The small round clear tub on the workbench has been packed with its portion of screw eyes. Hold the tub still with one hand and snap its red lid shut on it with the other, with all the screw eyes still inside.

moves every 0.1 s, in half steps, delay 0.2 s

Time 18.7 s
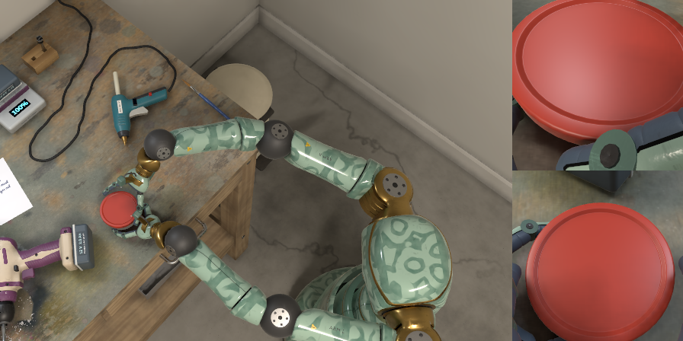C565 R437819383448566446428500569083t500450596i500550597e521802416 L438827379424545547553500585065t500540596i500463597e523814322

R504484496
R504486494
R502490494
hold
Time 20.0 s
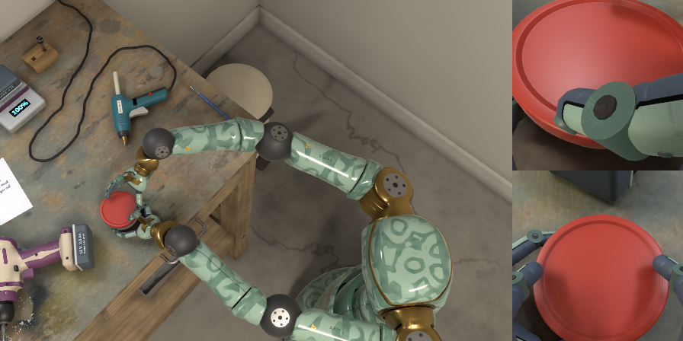C565 R436818382448566446428500569056t500467596i500533597e521801414 L438827379424545547553500585065t500540597i500463597e523814322

R506508498t500518499i500465491
R504512498500500500500t500533490i500452475
R504516498t500533488i500464481
R502518500t500493500i500525506
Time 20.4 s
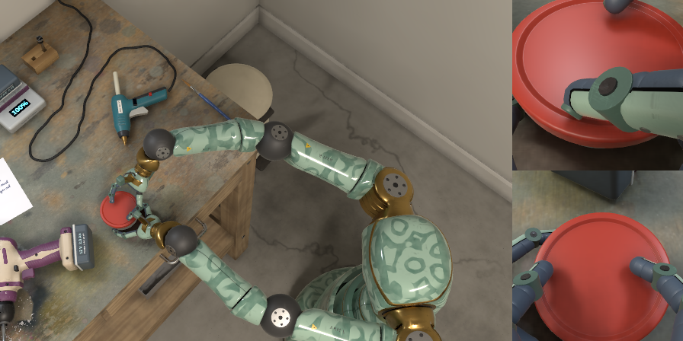C565 R437818382448565445428501569002t500484595i500497585e521802415 L439827379424545547553500585065t500540597i500463597e523814322

R500516502t500476504i500537515
Rt500472504
R504516496t500471502i500522503
R502500496500500500500t500471500i500521502
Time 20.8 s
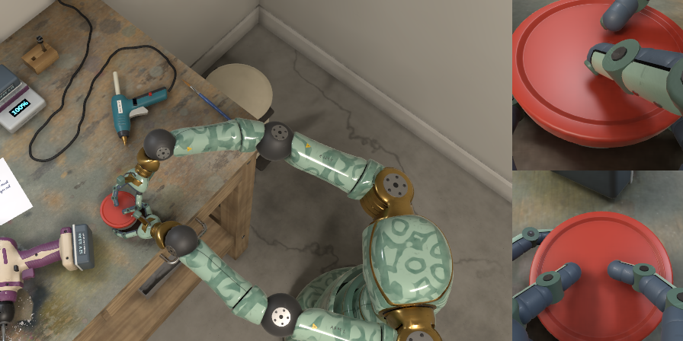C565 R436818383447564445428500569026t500481595i500517595e521802415 L439827379424545547553500585065t500539597i500463597e523814323

R502500496t500472498i500521501 L504498498
Rt500484498i500518500
Rt500507501i500515499
Rt500514502
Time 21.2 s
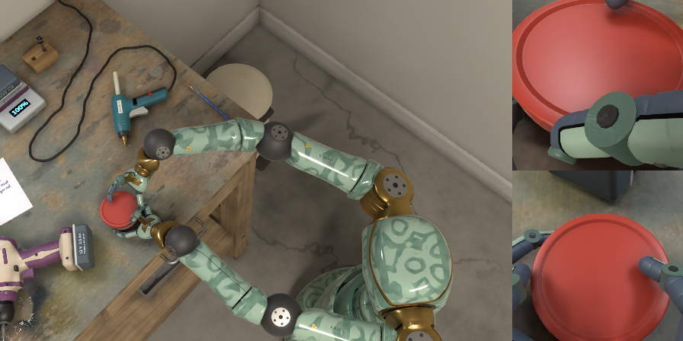C565 R436818382447564444428500569070t500452594i500533596e521802415 L439827379424545547553500585065t500539597i500463597e523814323

Rt500514502i500508499 Lt500491501i500513500
R506496500i500504500 L506498496t500498500i500503500
R506490502t500507501i500500501 Lt500501500i500498500
R506484510t500508500i500493501 Lt500503500i500496500
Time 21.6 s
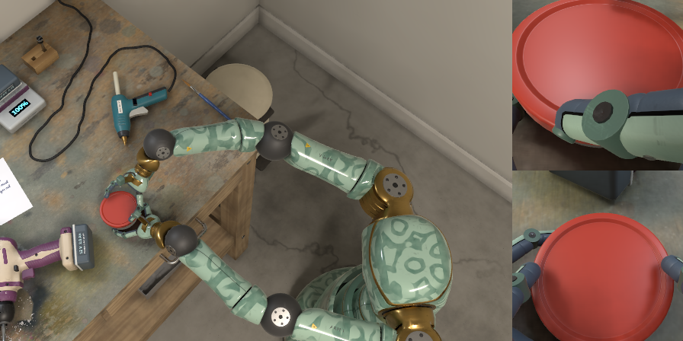C565 R436818382447564444428501569068t500463596i500542596e521802415 L438827379424545547553500585066t500540597i500463597e523814322

R507480516t500506500i500491501 L508498494t500506500i500492500
R511478523t500501500i500491501 L514494493t500509500i500489500
R515474527t500499500i500495500 L527490485
R519470529 L543480476
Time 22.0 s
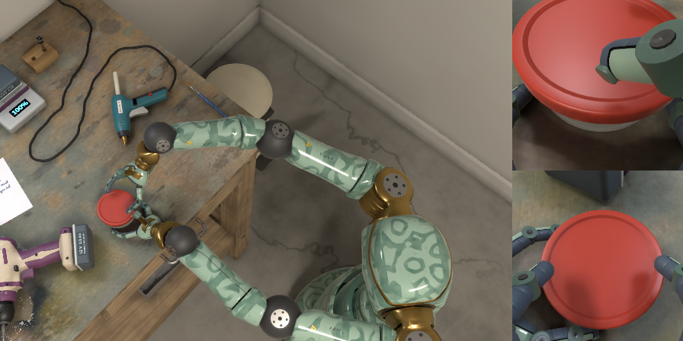C565 R437815386447564445428501569053t500470596i500534597e522801416 L439827378424545547553500585080t500546597i500455597e523815320

R521466529t500499500 L553470468
R523464527 L553462468
R523464525 L551454472
R523462525 L545448474
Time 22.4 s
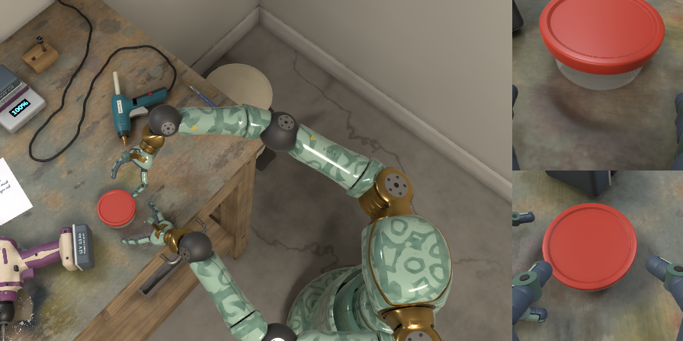C565 R441807394447564445428501569052t500468596i500532597e524798420 L450820372424545547552500585083t500550597i500450597e521814304

R523464523 L537448478
R517474515 L527462485
R512486507 L516476493
R508492500 L506488496
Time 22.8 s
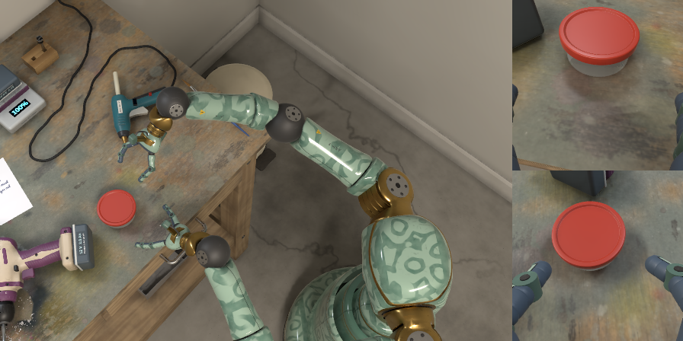C565 R444801398447564444428501569052t500468597i500532597e527795422 L457811368424545547552500585083t500550597i500450597e522810297

hold
L504498498
hold
hold
hold
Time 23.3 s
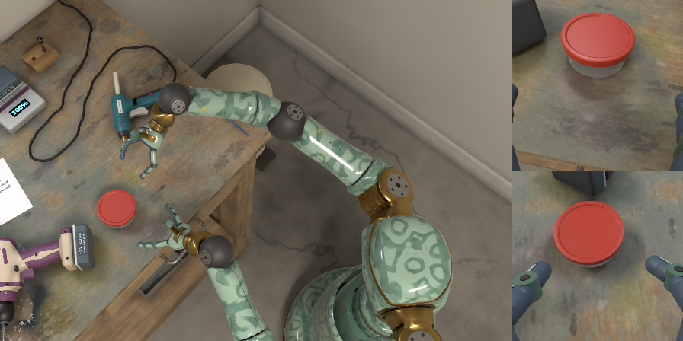C565 R445800398447564444428501569052t500468597i500532597e527794423 L457809368424545547552500585083t500550597i500450597e522809296

hold
R504500496 L500498498
L500498500
hold
L502498498
R504498498
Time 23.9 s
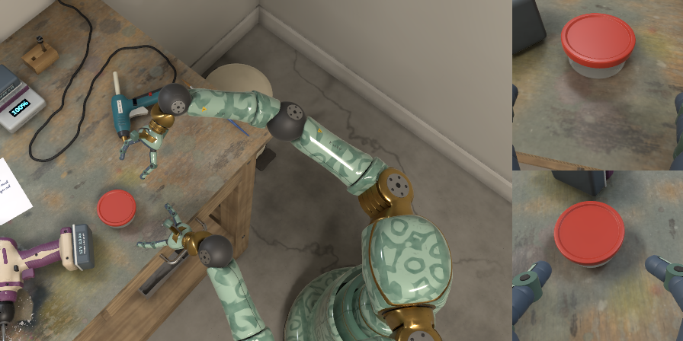C565 R445800398447564444428501569052t500468597i500532597e527794423 L457809368424545547552500585083t500550597i500450597e522809297

hold
hold
hold
hold
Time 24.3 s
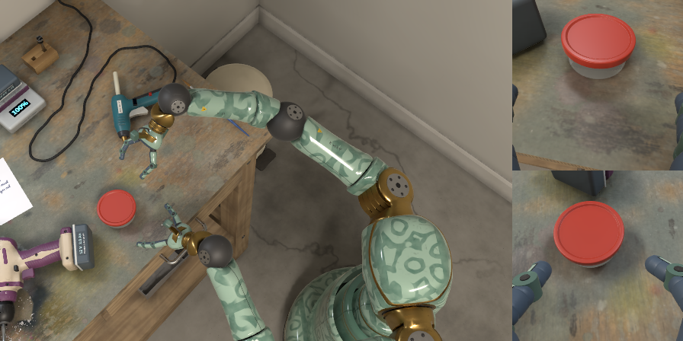C565 R444800398447564444428501569052t500468597i500532597e527794423 L457809368424545547552500585083t500550597i500450597e522809297

hold
hold
hold
hold
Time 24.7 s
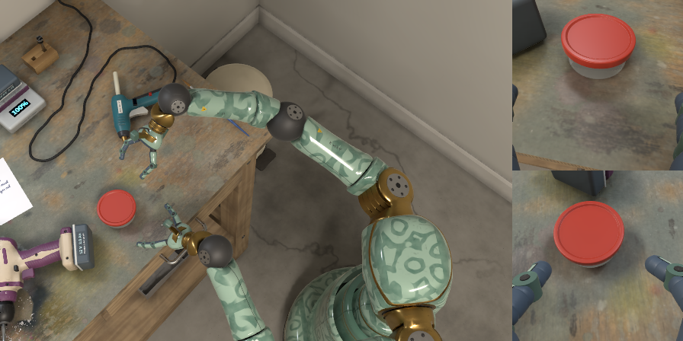C565 R444800398447564444428501569052t500468597i500532597e527794423 L457809368424545547552500585083t500550597i500450597e522809297

done
